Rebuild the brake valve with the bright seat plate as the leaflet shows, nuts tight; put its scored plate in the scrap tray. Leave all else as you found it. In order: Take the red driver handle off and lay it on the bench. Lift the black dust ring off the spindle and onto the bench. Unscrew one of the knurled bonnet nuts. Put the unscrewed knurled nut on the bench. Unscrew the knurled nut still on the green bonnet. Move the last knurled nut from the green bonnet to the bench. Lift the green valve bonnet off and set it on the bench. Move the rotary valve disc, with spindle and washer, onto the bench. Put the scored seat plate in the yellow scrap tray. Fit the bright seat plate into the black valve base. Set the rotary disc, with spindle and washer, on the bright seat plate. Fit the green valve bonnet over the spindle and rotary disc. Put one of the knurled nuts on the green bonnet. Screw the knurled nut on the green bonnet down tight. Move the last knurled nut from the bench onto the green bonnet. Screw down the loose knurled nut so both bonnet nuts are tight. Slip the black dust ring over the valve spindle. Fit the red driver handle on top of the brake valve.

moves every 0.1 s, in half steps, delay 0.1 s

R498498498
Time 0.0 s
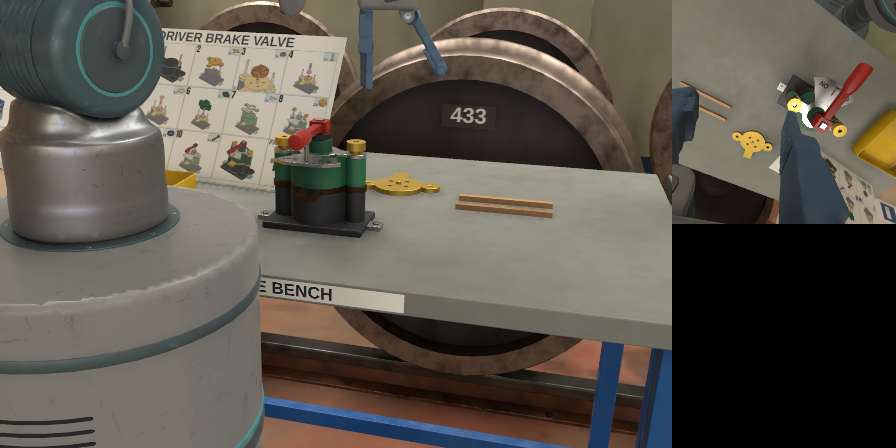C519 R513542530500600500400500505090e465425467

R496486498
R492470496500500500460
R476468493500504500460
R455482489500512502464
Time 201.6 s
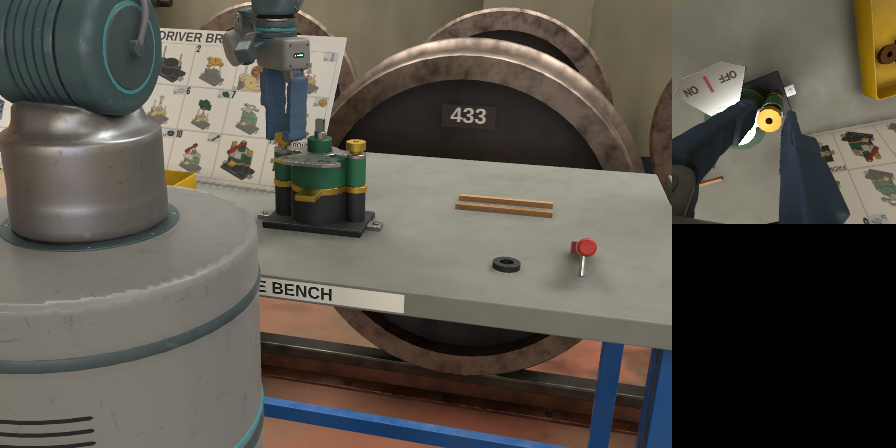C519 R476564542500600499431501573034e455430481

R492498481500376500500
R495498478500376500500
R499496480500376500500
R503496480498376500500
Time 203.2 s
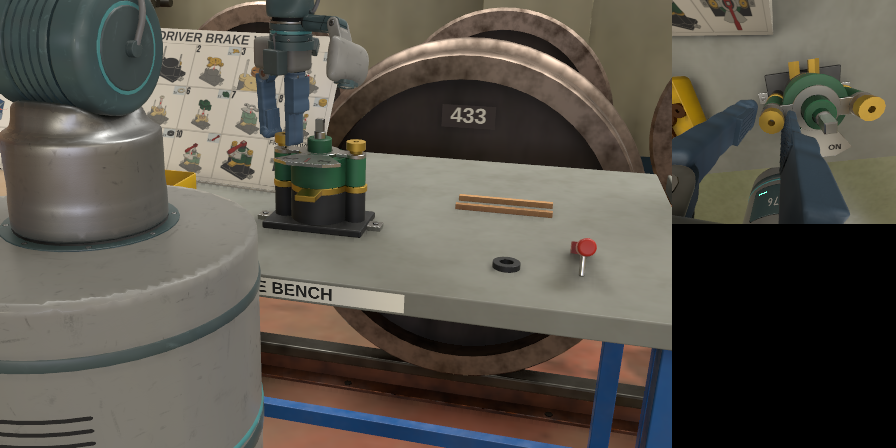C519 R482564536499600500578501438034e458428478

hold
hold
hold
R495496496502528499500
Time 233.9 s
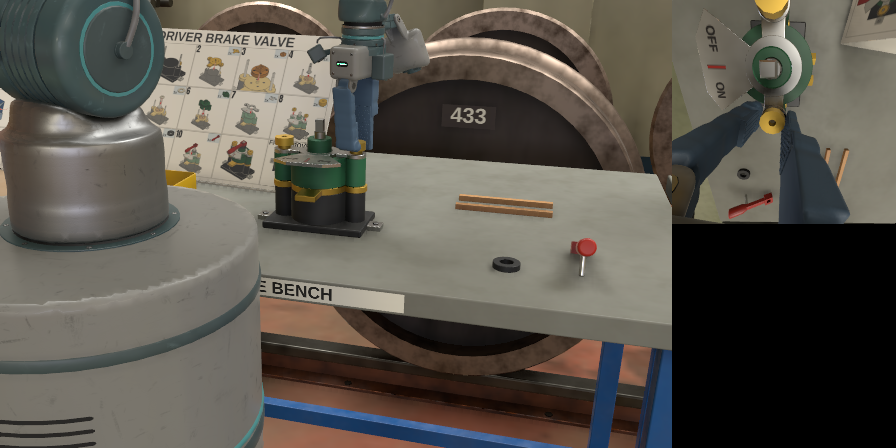C519 R509566533500600500557500582028e471433478

R502496496500546500500
R500496497500526500500
hold
hold
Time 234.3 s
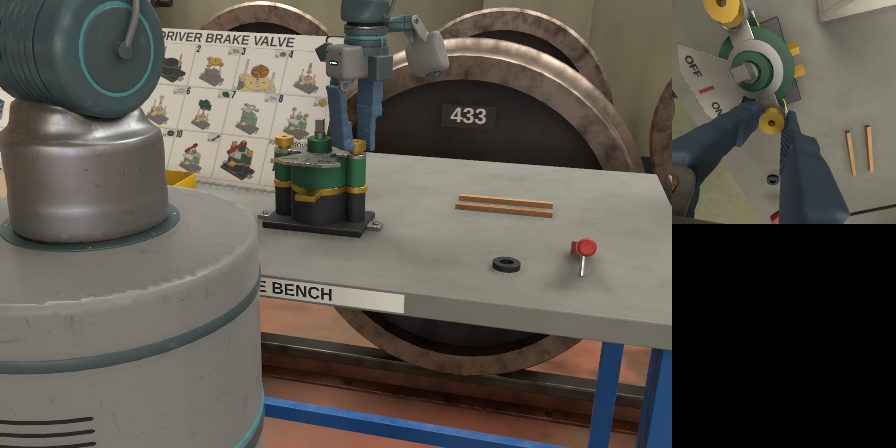C519 R510566533500600500579500561029e471433478

R498496499500502500510
R498496499500502500507
hold
hold
R498494496
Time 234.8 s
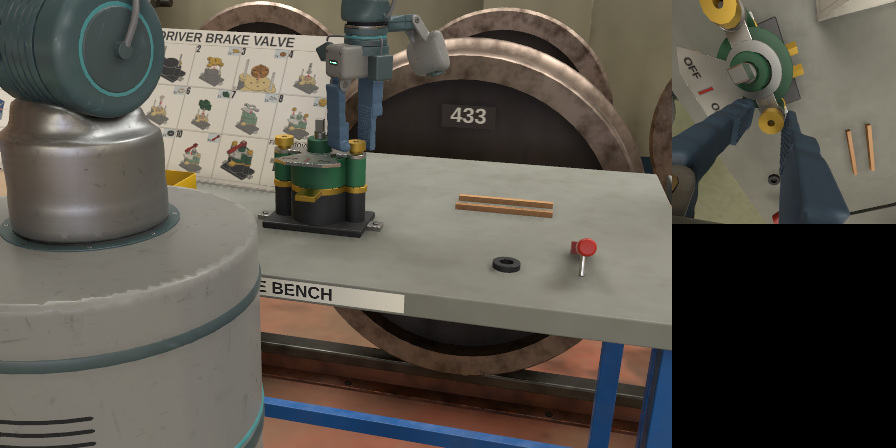C519 R510565533500600501580500560039e471433478

R500480497
R501460498
R501444498
R504442495500500500516
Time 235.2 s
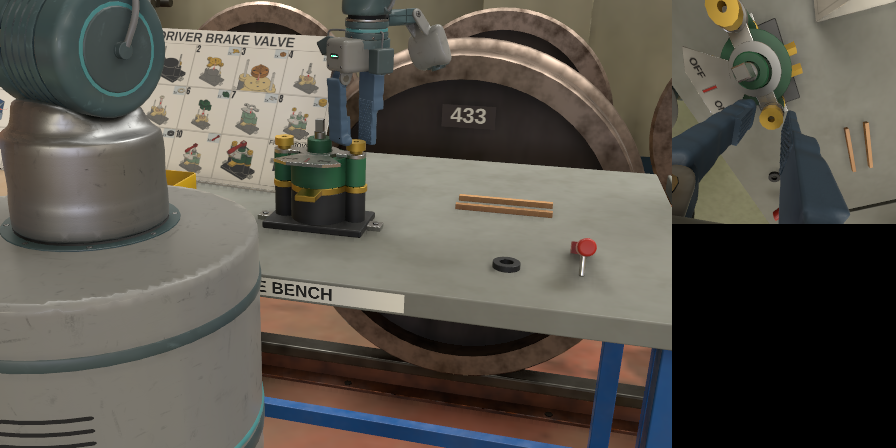C519 R510563533500600500580500560036e470432476

R514464485500502500500
R529490474501502498500
R549518457501504496500
R566532444501506496500
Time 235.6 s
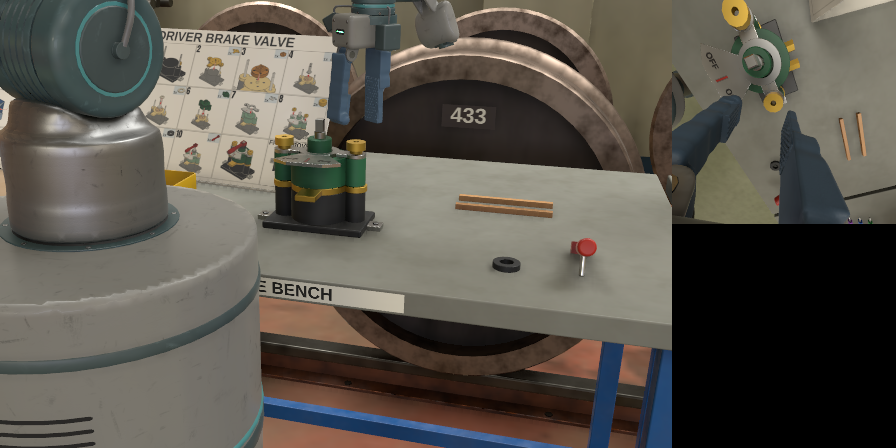C519 R514555530500600501580499560052e469429472

R577540434502506497500
R581538432503506495500
R583540431502506494500
R581540432503506492500
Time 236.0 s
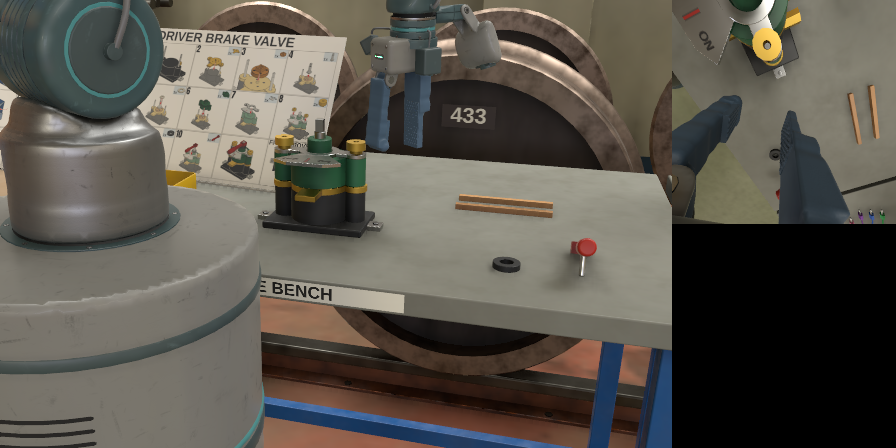C519 R529562519502600503583497556052e478431469

R582542432503506492500
R583540432501506494500
R584540431501506494500
R582540432501506494500
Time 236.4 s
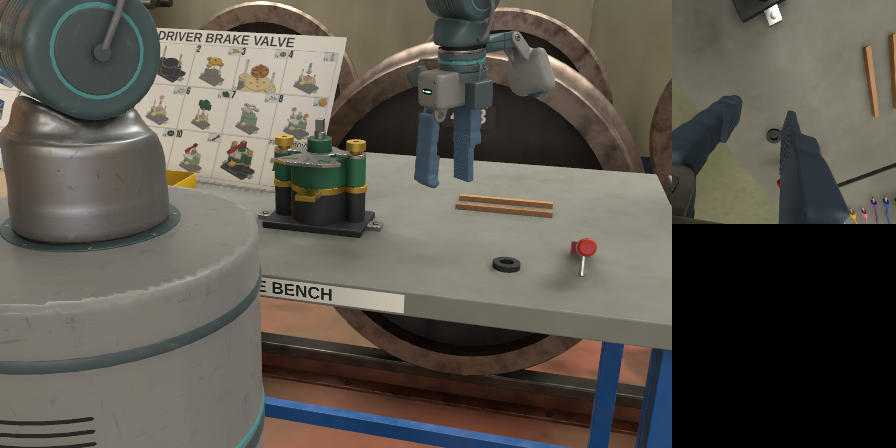C519 R546571505506600504585493553052e489436466

R573542441502506492500
R558544452501506494500
R534544471
R516540486
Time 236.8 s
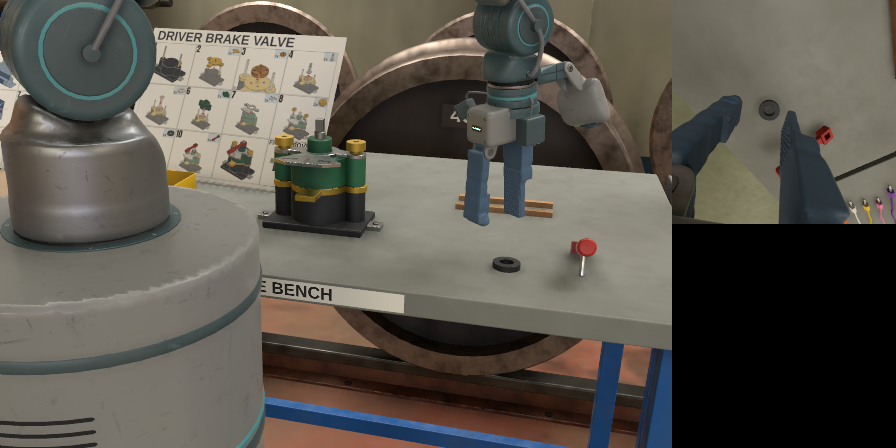C519 R561580493509599505586490549052e500443462

R503524495
R499508497
hold
hold
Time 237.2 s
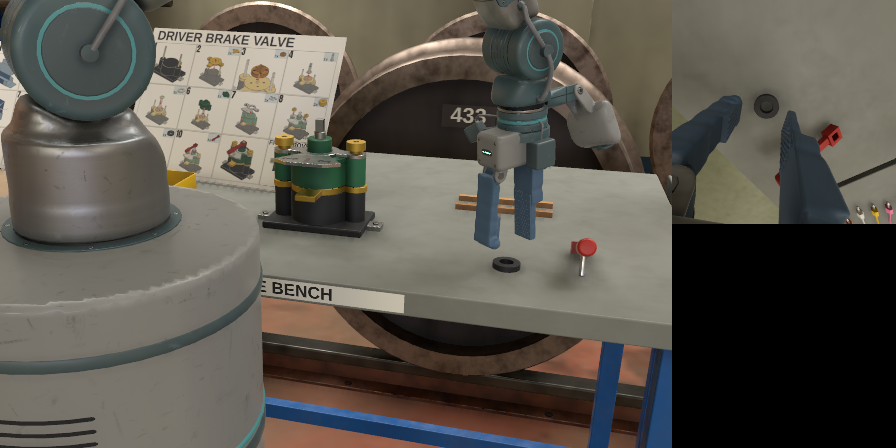C519 R563586492510599505587489549052e504447463

hold
R498510499
R498524499
R498538499500498500500
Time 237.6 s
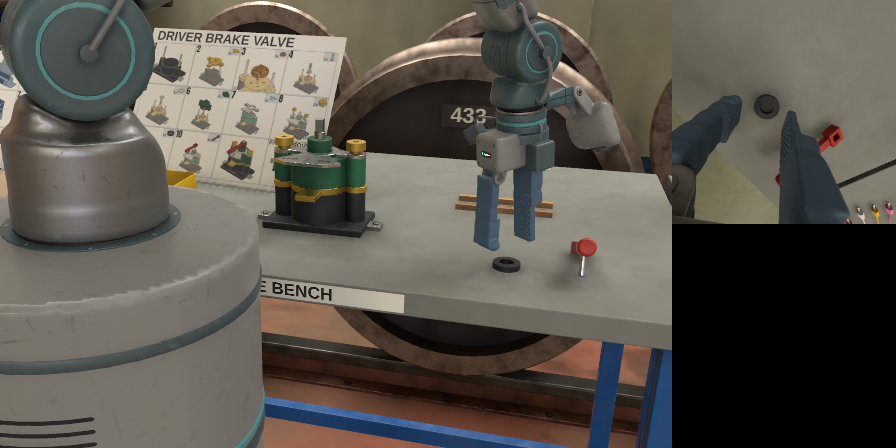C519 R563588492510599505587489549052e504447463

R498540499503496499500
R495534497
R494522494
hold
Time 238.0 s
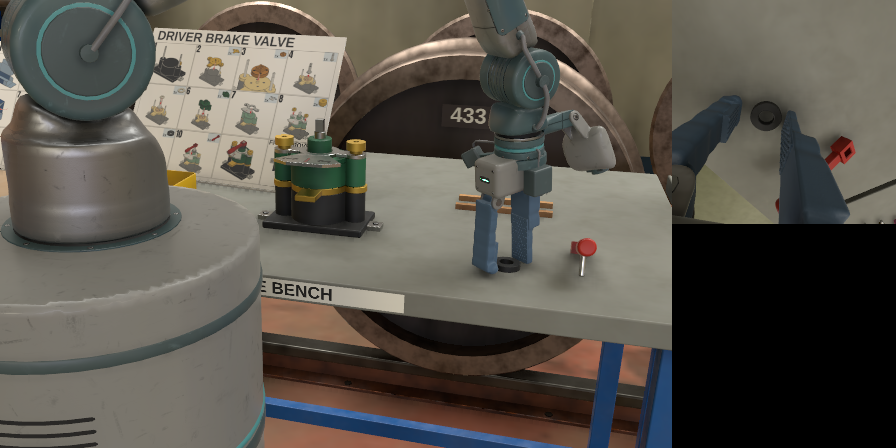C519 R563596492510599506586488550052e508452464

hold
R496504498500500500480
hold
R496502498
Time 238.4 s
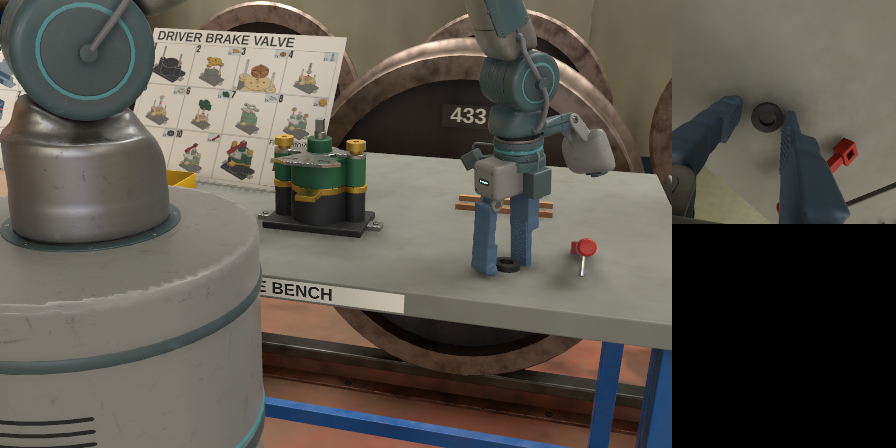C519 R562596492509599506586489550051e509453464

hold
R500500500
hold
R498490499501500498493
R497472501501500498504
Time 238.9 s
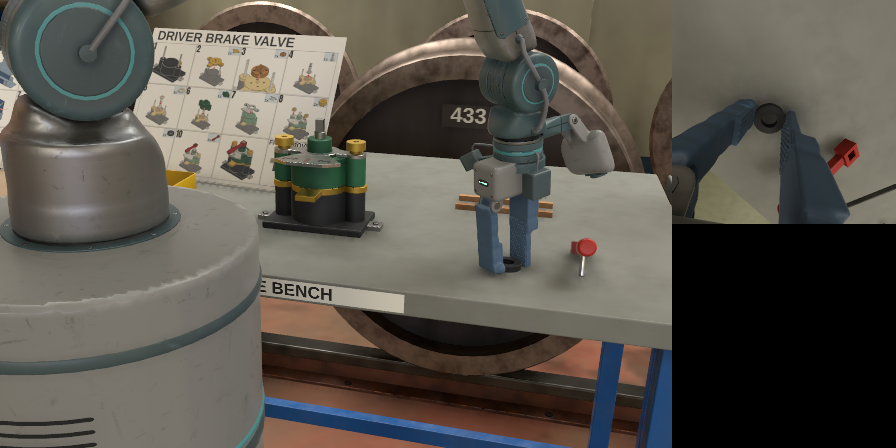C519 R562596491509599506586489550036e509453465

R488448505
R474426515
R455420528500492500500
R436428543500478500500
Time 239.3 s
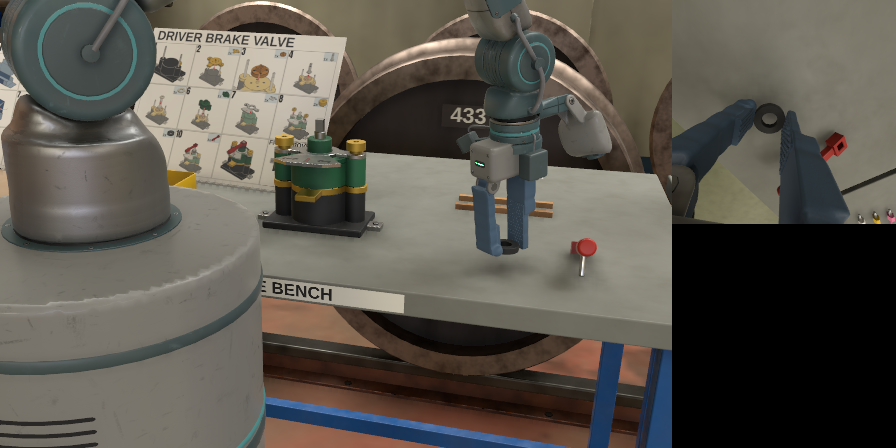C519 R560588493510599506586488550036e503447463

R423442553500468500500
R416446556500468500500
R417448556500472503500
R416446556500474503500
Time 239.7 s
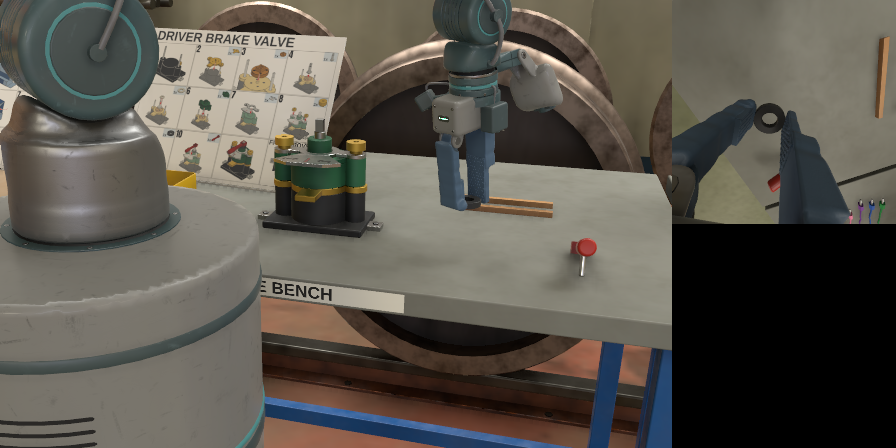C519 R546575503510599507575487565036e490437465

R416446557502474501500
R415446558501474501500
R417448558501474501500
R417448557501474501500
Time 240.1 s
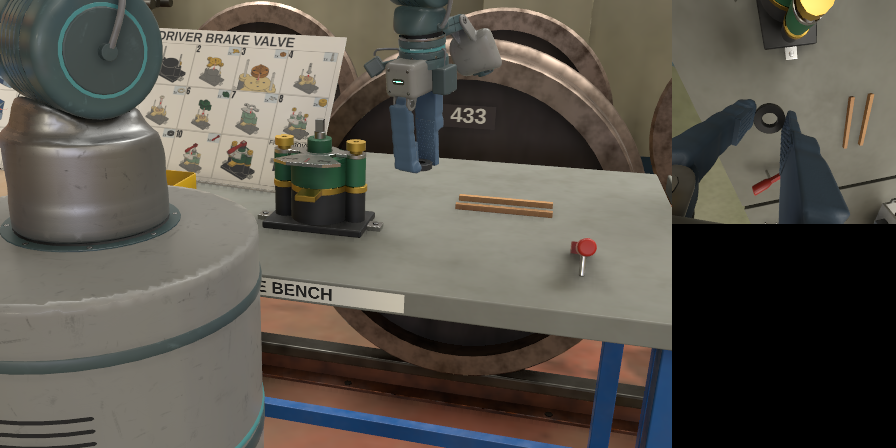C519 R530565515509599509562487577036e477430466

R416448558501474502500
R415446557501474502500
R416448558501474502500
R417448557501474502500
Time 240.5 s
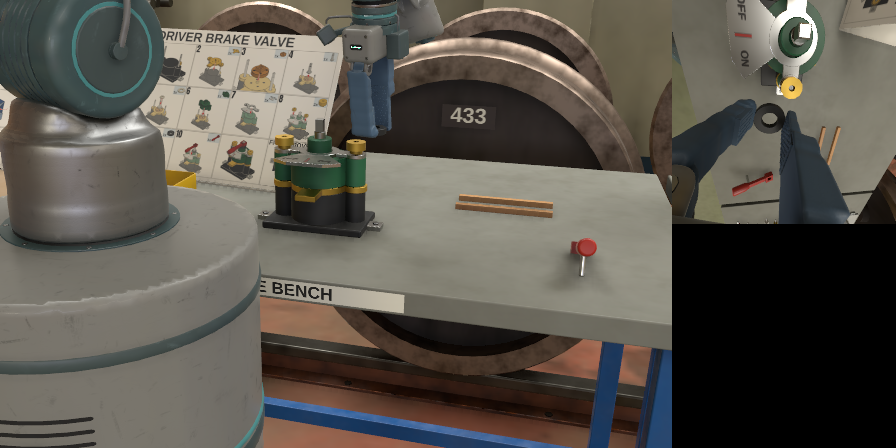C519 R515556525507599510549488586036e466425466

R425452550501474502500
R436460542501478502500
R454480530501484502500
R473506519
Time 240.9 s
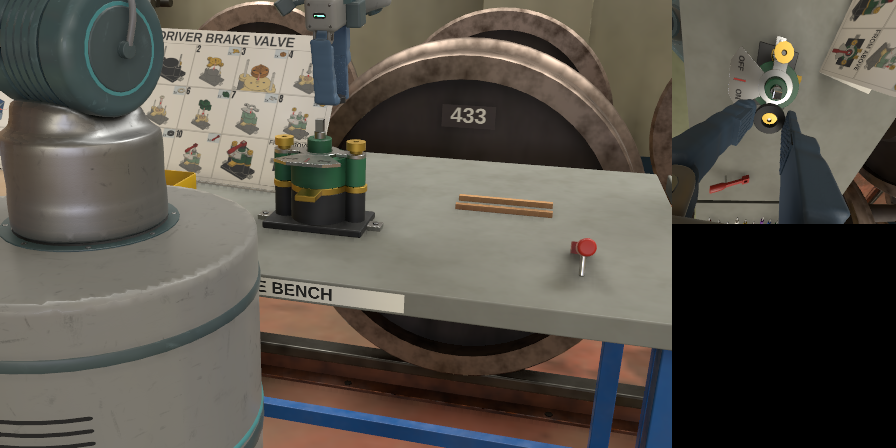C519 R498546536505599511531488594036e458422465

R486528507
R494538502
R497530499
R499514498
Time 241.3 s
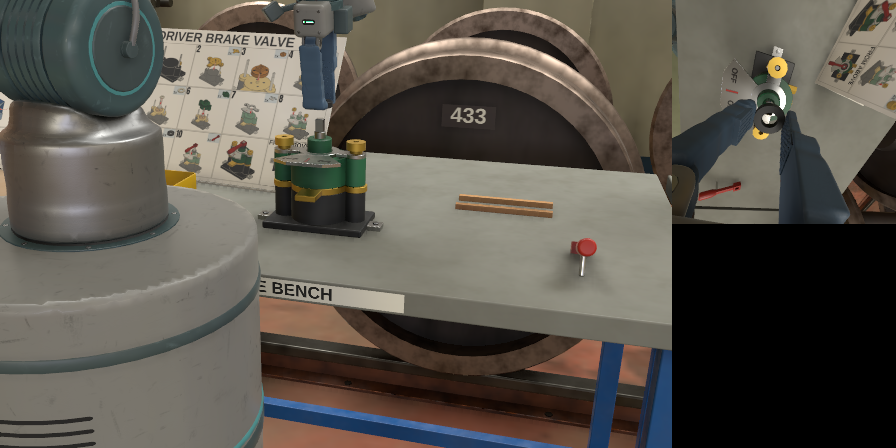C519 R495550539503599512528488595036e458424469

hold
hold
hold
R496504495
